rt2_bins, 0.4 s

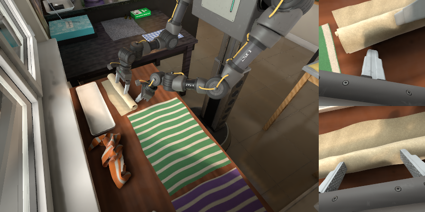R 585 -216 856, 34 2 -94, 5 -100 0, 110. L 537 -91 825, 54 -31 -78, -50 -86 0, 0. Camera 783 602 1606, -32 -57 -76, -86 51 -1

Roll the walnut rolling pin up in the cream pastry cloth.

0 143 129 129 128 128 128 0 136 129 128 128 128 128 254
